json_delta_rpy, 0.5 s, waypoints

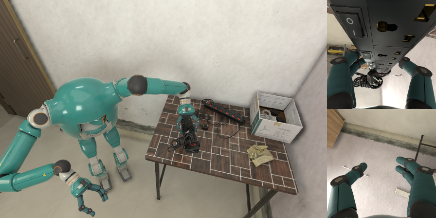R 578 -113 106, 77 36 -53, -59 72 -38, 66, tips 0 -42 146, 12 41 147, -12 41 147. L 497 436 210, 65 -26 -71, 46 88 10, 62, tips 0 40 145, 12 -39 147, -12 -39 146. Camera 977 -9 972, -63 37 -68, 51 86 0

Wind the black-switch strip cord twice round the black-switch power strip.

{"right": {"position": {"x": 0.0, "y": -0.2, "z": -0.1}, "thumb": {"thumb_x": 0.0, "thumb_y": 0.4, "thumb_z": 0.4}, "index": {"index_x": 0.0, "index_y": 0.4, "index_z": 0.0}, "middle": {"middle_x": 0.0, "middle_y": 0.7, "middle_z": -0.2}}, "left": {"position": {"x": -72.7, "y": -8.5, "z": -49.8}, "rotation": {"roll": -3.5, "pitch": 3.6, "yaw": -9.1}, "grip": 0.37, "thumb": {"thumb_x": 0.0, "thumb_y": -30.8, "thumb_z": -8.6}, "index": {"index_x": 0.0, "index_y": 26.4, "index_z": -6.2}, "middle": {"middle_x": 0.0, "middle_y": 24.4, "middle_z": -4.9}}}
